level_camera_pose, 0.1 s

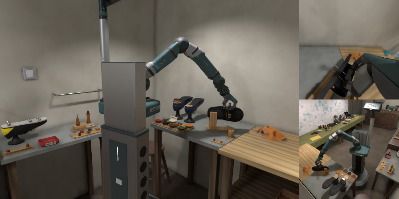R 559 337 1311, -8 97 23, 99 11 -13, 0, tips 18 39 106, 19 51 108, 6 45 63. Base. Camera 495, 0 19 98, 100 0 0
R640584578492597523599511487000t500500500i500500500m500500500 B500500500

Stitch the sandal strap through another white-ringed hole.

R640584579492597523599511487000t500505498i501496497
